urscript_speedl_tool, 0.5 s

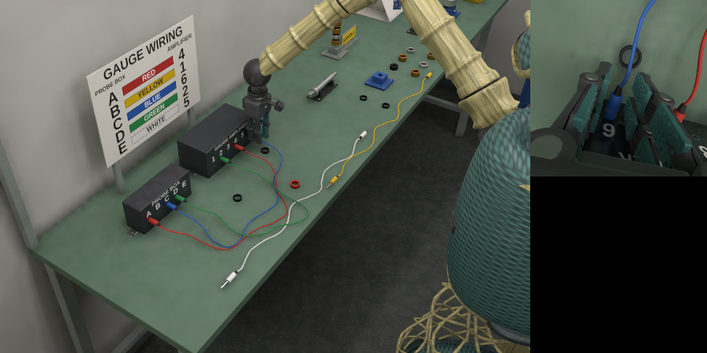R -26 1171 1564, 0 100 0, -56 0 -83, 25. Base. Camera 1226, 0 65 76, 100 0 0

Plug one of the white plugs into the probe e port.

speedl(in_tool([0.074, 0.103, -0.103, -0.03, -0.21, -0.26]), a=5)
rq_move(197)
set_base([0.000, 0.000, 0.000])
